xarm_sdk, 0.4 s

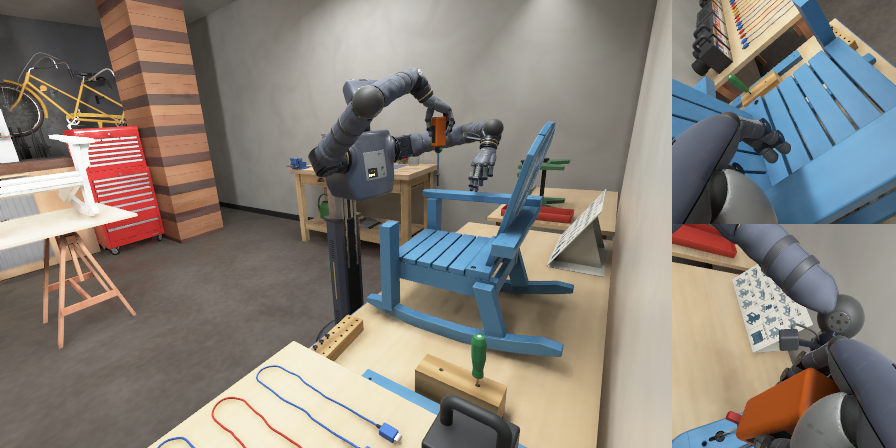R 328 134 592, 1 0 -100, 55 84 0, 37, tips 18 20 124, 20 71 126, 4 73 126, -12 65 122, -28 67 109. L 480 163 397, 0 0 -100, -21 98 0, 74, tips 15 -2 125, 24 -91 126, 7 -91 126, -10 -40 65, -21 -39 60. Base. Camera 1070 -1007 664, -74 60 -30, 65 76 -7
right.set_servo_cartesian([327.7, 133.8, 591.9, 179.9, 0.5, 146.8])
right.set_gripper_position(329)
right.move_thumb(18.4, 19.9, 124.4)
right.move_index(20.5, 71.1, 125.6)
right.move_middle(4.3, 73.0, 126.0)
right.move_ring(-12.4, 64.7, 121.9)
right.move_little(-27.5, 66.9, 109.2)
left.set_servo_cartesian([479.7, 162.6, 396.6, -180.0, 0.2, -168.1])
left.set_gripper_position(653)
left.move_thumb(15.0, -2.2, 124.7)
left.move_index(24.1, -91.0, 125.7)
left.move_middle(6.6, -90.9, 125.7)
left.move_ring(-9.5, -39.7, 65.4)
left.move_little(-21.3, -38.9, 59.8)
base.move(0.0, 0.0, 0.0)

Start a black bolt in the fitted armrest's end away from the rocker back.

right.set_servo_cartesian([328.7, 133.7, 587.7, 179.9, 0.5, 146.8])
right.set_gripper_position(195)
right.move_thumb(18.2, 47.9, 116.4)
right.move_index(20.1, 55.2, 121.6)
right.move_middle(4.4, 60.0, 122.0)
right.move_ring(-11.8, 64.3, 121.7)
right.move_little(-27.4, 66.8, 109.2)
left.set_servo_cartesian([480.4, 162.4, 396.4, -180.0, 0.2, -168.1])
left.set_gripper_position(652)
left.move_index(24.0, -91.2, 125.7)
left.move_middle(6.6, -91.1, 125.8)
left.move_little(-20.6, -39.0, 59.4)
